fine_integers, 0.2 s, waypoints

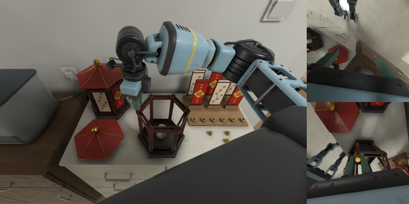R 431 -108 233, 1 0 -100, 79 -61 1, 17. L 270 226 372, 0 0 -100, 0 100 0, 110. Base. Head -23 46. Camera 109 -31 579, 64 -27 -72, -39 -92 0
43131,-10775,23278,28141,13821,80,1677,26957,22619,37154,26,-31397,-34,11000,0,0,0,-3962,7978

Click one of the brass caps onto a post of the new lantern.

43132,-10775,23178,28195,13858,112,17,26990,22532,37164,25,-31458,-94,11000,-43,-23,0,-3779,7965
